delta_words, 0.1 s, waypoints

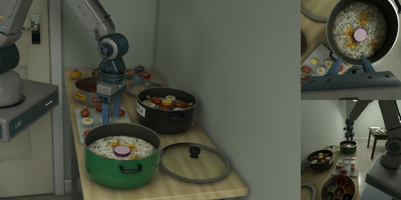R -84 520 1068, 0 100 0, -38 0 -92, 57. Base. Camera 668, 3 39 92, 100 -7 0

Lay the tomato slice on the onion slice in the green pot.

R left 27 down 3 away 42 tipaway 0 B500500500
